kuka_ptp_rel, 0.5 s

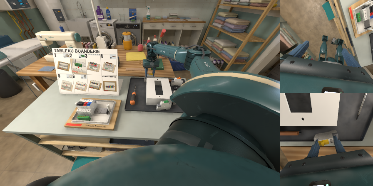R joints 77 65 -82 55 -92 82 -155, 490 -571 64, 2 0 -100, 57 82 1, 44. L joints 119 46 -84 116 -60 104 -105, 341 161 326, 0 0 -100, 0 -100 0, 110. Torso joints 365. Base. Head -45 44. Camera 87 -58 497, 51 -51 -70, -71 -71 0

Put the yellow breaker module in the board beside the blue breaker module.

R: PTP_REL {A1 2.80, A2 0.85, A3 0.72, A4 1.19, A5 -0.72, A6 3.47, A7 0.39}
R: GRIP(34.3)
L: PTP_REL {A1 0.01, A2 0.04, A3 0.01, A4 0.06, A5 0.01, A6 -0.01, A7 0.02}
